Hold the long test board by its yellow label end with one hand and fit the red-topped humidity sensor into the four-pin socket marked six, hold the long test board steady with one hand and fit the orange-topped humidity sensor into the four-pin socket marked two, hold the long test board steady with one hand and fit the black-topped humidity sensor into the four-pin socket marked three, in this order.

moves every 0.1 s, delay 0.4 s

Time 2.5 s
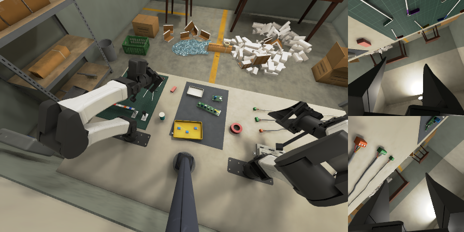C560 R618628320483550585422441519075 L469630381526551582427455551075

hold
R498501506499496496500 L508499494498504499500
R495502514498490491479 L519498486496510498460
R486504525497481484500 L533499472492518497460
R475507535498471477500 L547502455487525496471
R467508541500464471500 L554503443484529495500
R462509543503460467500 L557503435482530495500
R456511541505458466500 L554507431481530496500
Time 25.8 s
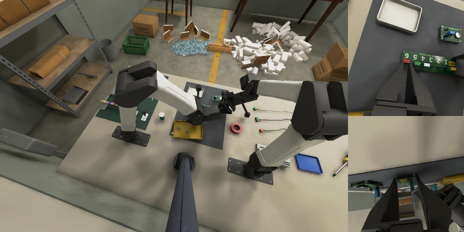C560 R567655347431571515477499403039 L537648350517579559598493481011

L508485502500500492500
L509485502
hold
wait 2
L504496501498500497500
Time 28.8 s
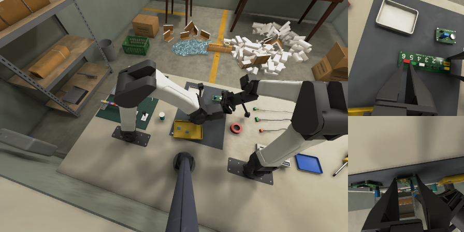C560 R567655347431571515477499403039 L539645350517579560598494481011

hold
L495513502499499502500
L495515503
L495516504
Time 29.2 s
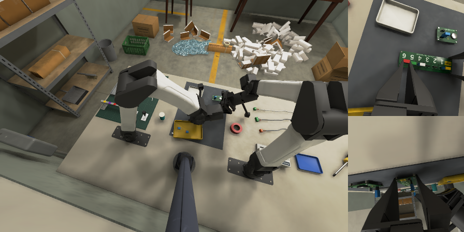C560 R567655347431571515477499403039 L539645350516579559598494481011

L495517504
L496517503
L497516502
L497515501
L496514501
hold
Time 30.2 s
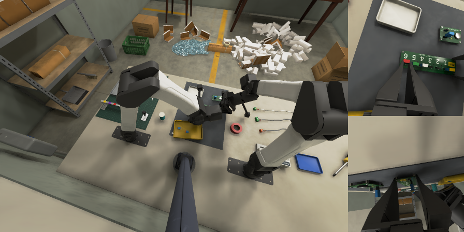C560 R567655347431571516477499403039 L538648350516579559598494482011

L466566472482505522500
L457574469478505526500
L451580466475504528500
L450580466474504528500
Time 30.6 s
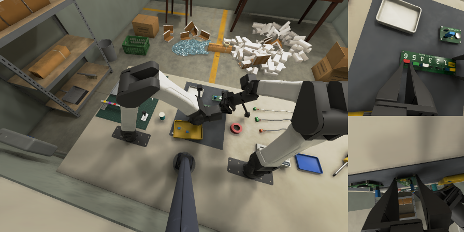C560 R567655347431571516477499403039 L538648350517579559598494481011

L452574467
L457566471477503524500
L465557476482503520500
L474543482487503515500
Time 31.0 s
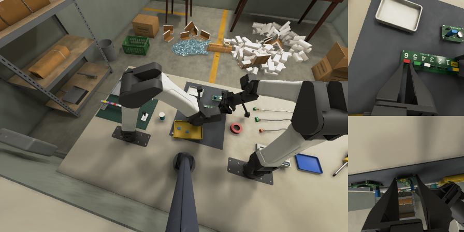C560 R567655347431571516477499403039 L538651349516579560598496480011

L483529489493502510500
L491513496498501505500
L498500501502500501500
L499497503503500500500
L500496502
L499501500501501501500
L498506499500501503500
hold
L497507498
hold
hold
L497507499499501503510
L497507499499501503504
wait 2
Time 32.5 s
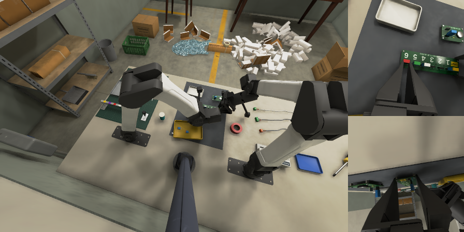C560 R567655347431571516477499403039 L538649350516577562598495480011

L499499498500501501500
L500486497501500499500
L501480494499498496500
L501480490495496493500
L501480485488489486500
L499481480481481477500
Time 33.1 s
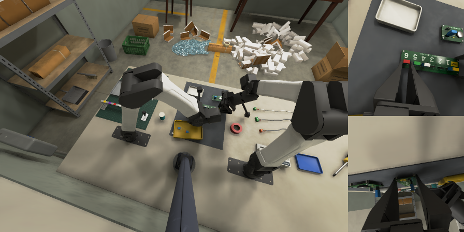C560 R567655347431571515477499403039 L538649350516577562598495480015

L494485475475474471500
L487491470472469469500
L483493465470467469500
L482494461468466469500
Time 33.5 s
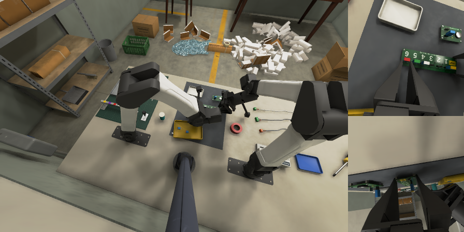C560 R567655347431570515477499403039 L538647348517579559598489485015

L482496457467467470500
L484497455466468470500
L485498453465469471500
L486499452464469472500
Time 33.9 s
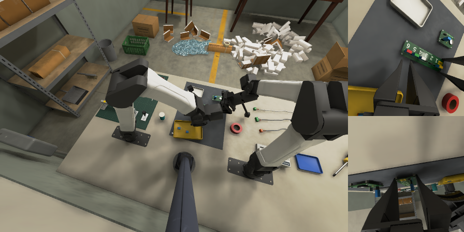C560 R567655347431570515477499403039 L536643342527584547592463513015

L487498450463469473500
L488498448462470474500
L489498448460471475500
L489499448459472477500
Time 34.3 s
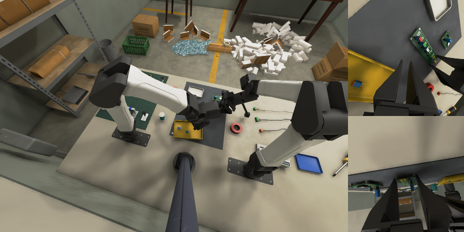C560 R567655347431570515477499403039 L532641332538587533574450545015

L490500452458473478509
L491501457457474479500
L492501462456475481500
L492503469457478483500
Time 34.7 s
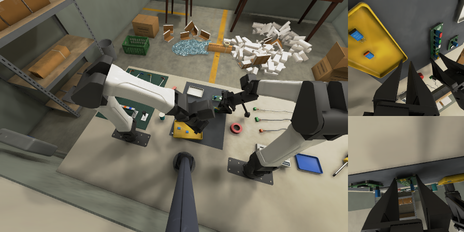C560 R567655347431570515477499403039 L528640321550585518550455574015

L493504478461480486500
L493506488467482489500
L494507494475486492500
L495506498483490494500
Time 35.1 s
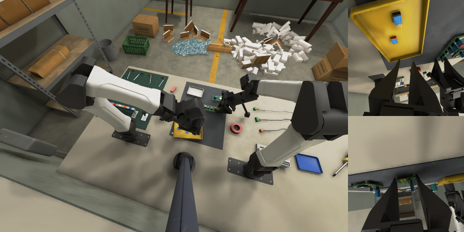C560 R567655347431570515477499403039 L524641312560580502526477594024

L497503500489493496500
hold
hold
hold
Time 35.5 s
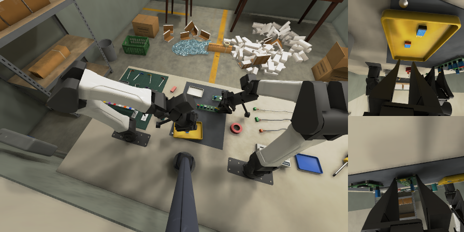C560 R567655347431570515477499403039 L521644311566575494510499599024

L501499499
L503500499498499494500
L507501500498499486500
L506510500497499483500
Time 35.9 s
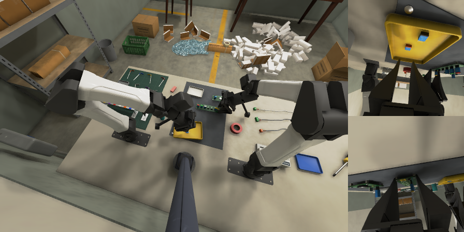C560 R567655347431570515477499403039 L521644311567574492508504600024

L502522500497499484500
L501527500497499488500
L503522499
L506514499
L507507499498500494500
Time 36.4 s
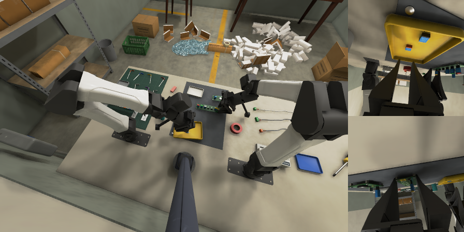C560 R567655347431570515477499403039 L520646311571570492507504600024

L502508499
L498508499498500500500
hold
hold
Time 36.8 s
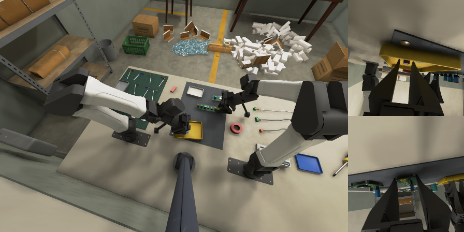C560 R567655347431570515477499403039 L520652311576565492507505600024

hold
L495509499498500502476
hold
hold
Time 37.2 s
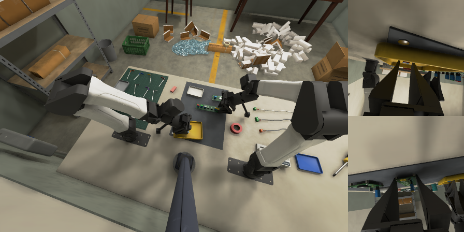C560 R567655347431570515477499403039 L522652311578562491507505600024

hold
hold
hold
L496496502507502504500
L498485505517504507500
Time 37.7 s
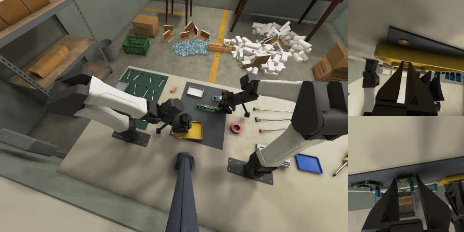C560 R567655347431571515477499403039 L522652311578562491507505600011

L497482510528509514500
L498479517538513521500
L502475525545519524500
L504477532549522528500
L507483535550525532500
L511484536549527533500
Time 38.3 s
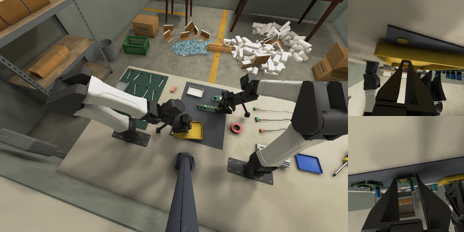C560 R567655347431571515477499403039 L522651311575566494512496599011

L518483537547529533500
L523482538544530533500
L527482541542530533500
L529484543540530534500
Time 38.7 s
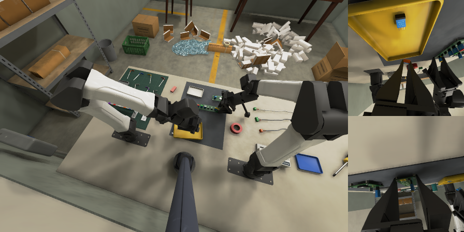C560 R567655347431571515477499403039 L527643316563577509530465589011

L529487543538530534500
L528490542536530535500
L527492539535531536500
L526494537533531537500
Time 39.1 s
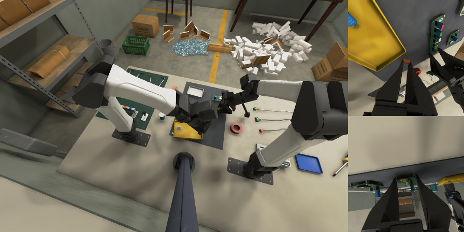C560 R567655347431571515477499403039 L535638324548584525558449563011

L525496535532531537500
L524498531530531537500
L522501523528529535500
L521504515525527532500
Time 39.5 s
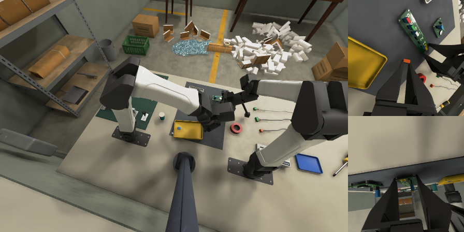C560 R567655347431571515477499403039 L545636333534585539582453532011

L522505509520523524500
L522507506515518517500
L519510512511511510500
L516514518507506506500
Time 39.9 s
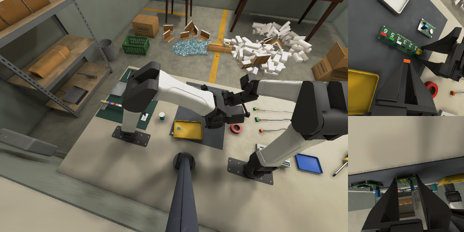C560 R567655347431571515477499403039 L552636339522582552596474501011

L509518519505502504500
L503521518504500504500
L499520515503499504500
L497517511
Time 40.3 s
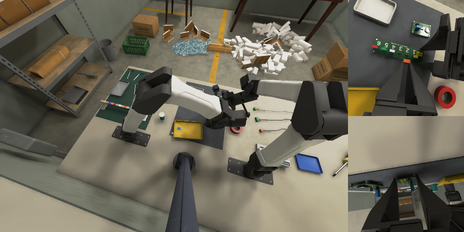C560 R567655347431571515477499403039 L555639341517579559598491484011

L497515506
hold
L496512504
hold
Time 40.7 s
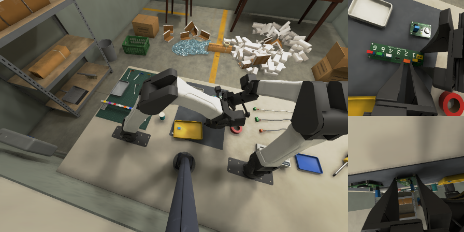C560 R567655347431571515477499403039 L556643345515578561598494483011

L498509504
L503508505501499501500
L507508506500499499500
L506514507500498500500
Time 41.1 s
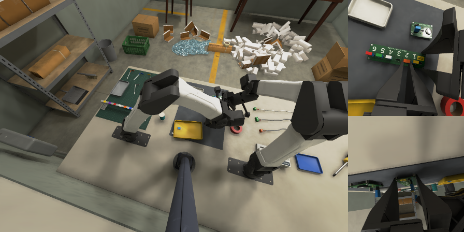C560 R567655347431571515477499403039 L556644345515578561598494483011

L503519507500498500500
L503520507
L502518505500499500500
L502516504
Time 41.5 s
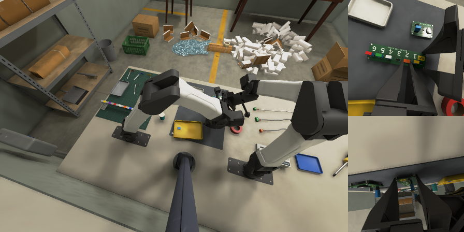C560 R567655347431571515477499403039 L556645345514578561598495483011

L500516503
L498516503
L496516503
hold
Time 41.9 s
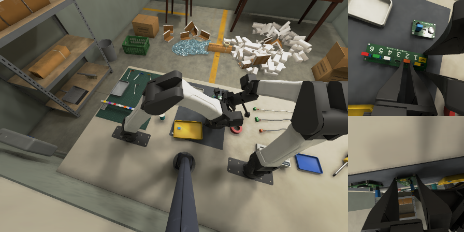C560 R567655347431571515477499403039 L557648346514578561599494484011

hold
L488531495496502509500
L481547488493504514500
L472562481488505519500
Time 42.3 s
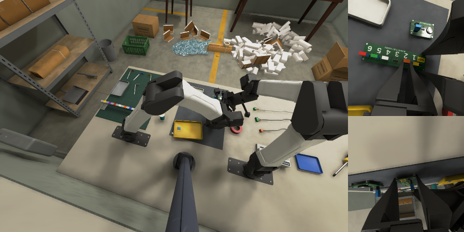C560 R567655347431571516477499403039 L558648346515578561598493484011

L465576475483505523500
L458585471478505526500
L452592469475504529500
L451592469
L452586470
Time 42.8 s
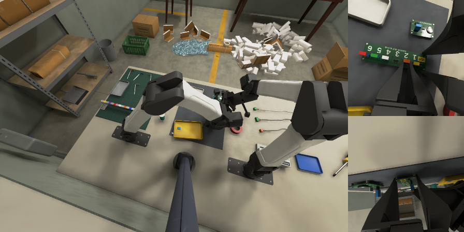C560 R567655347431571516477499403039 L558649345516577561598494483011

L458577474478503524500
L465566479482503521500
L475550485487502516500
L484533491492502510500
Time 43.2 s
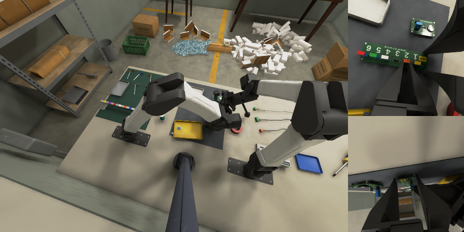C560 R567655347431571516477499403039 L557651345515577561598495481011

L492516497497501505500
L498501502502500501500
L500496503503500500500
L501496503
L500501500501501501500
L499506499500501502500
L498507498499501503500
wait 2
L498508499499501503510
L498507499499501503504
L499505498500501502500
L501492498500500500500
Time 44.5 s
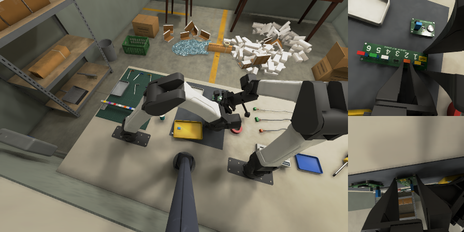C560 R567655347431571516477499403039 L558650346516576563598495482011

L502480496500499497500
L502479492497497495500
L501479488491493491500
L498479487484485483500
L493480485477477475500
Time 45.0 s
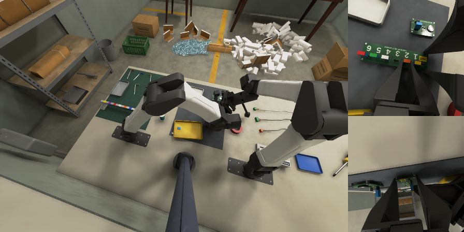C560 R567655347431571516477499403039 L558650346516576563598495482015

L487482478473472469500
L482485471470469467500
L476486466469468467500
L468490464467468469500
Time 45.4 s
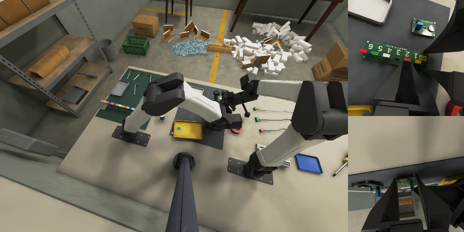C560 R567655347431571516477499403039 L557648344516578561599490487015

L463492462466468471500
L461492461466468471500
L459490463465468471500
L457491466465467472500
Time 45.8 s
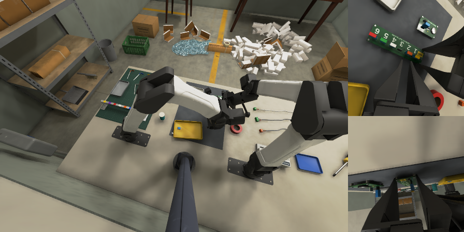C560 R567655347431571516477499403039 L553643339524584548593465514015

L455492465464467474500
L453493464463468475500
L453494462461470477500
L453495462460471478509
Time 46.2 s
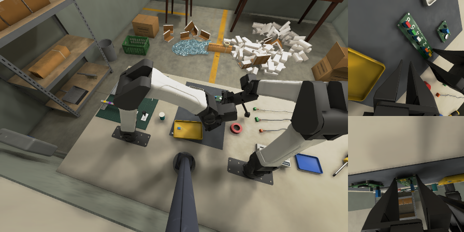C560 R567655347431571516477499403039 L542641332533588533576454546015

L456496462458473479500
L461497463457474479500
L467499469458477480500
L473501475460479482500
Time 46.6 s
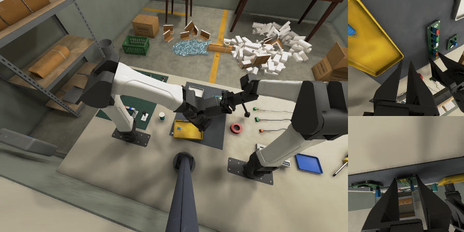C560 R567655347431570516477499403039 L529638324545587518551458575016

L480504485466481484500
L485506493473484488500
L491506498480488491500
L495506501487491494500
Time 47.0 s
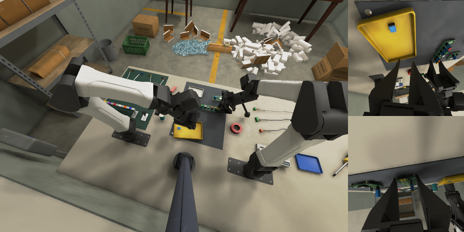C560 R567655347431570516477499403039 L516637317558582502527479594024

hold
L501501499495497497500
hold
hold
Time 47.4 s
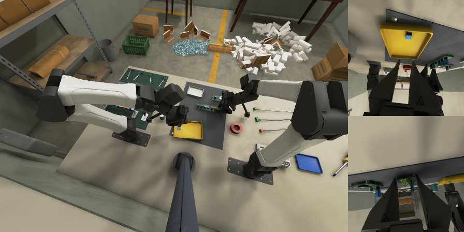C560 R567655347431570516477499403039 L511639316566575494510499599024

L504502499498500492500
L506506500499500487500
L509512501499500482500
L509519501498500481500
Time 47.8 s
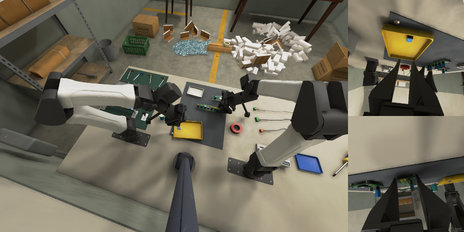C560 R567655347431570516477499403039 L510640316567574493507503600024

L507527500498500485500
L504532500497500491500
L503528499497500494500
L503522499
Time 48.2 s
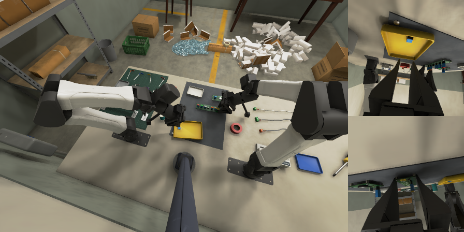C560 R567655347431570516477499403039 L510642316572569493507503600024

L503514499498500498500
L503508499
L500507499
hold
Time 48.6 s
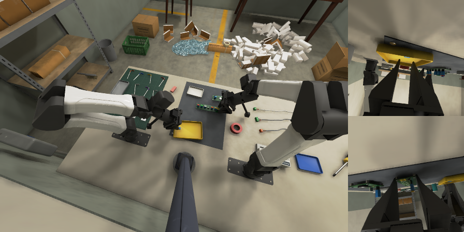C560 R567655347431570516477499403039 L510651316575565492506505600024

hold
hold
hold
L496507498498500502476
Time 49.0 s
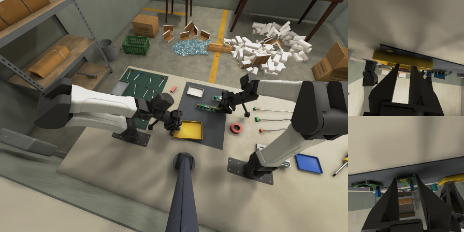C560 R567655347431570516477499403039 L511653317577563492507504600024

hold
hold
hold
hold
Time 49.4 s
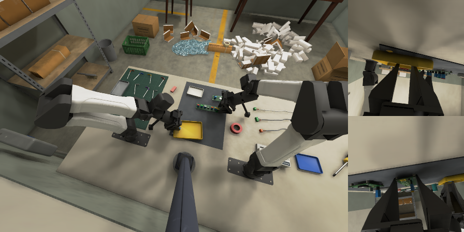C560 R567655347431571516477499403039 L511653317577563492507504600013

hold
L498495503508502505500
L501485507518505508500
L503479512529510515500
L507474518538515522500
L512472525544520526500
L513476530547524530500
L515481532547526532500
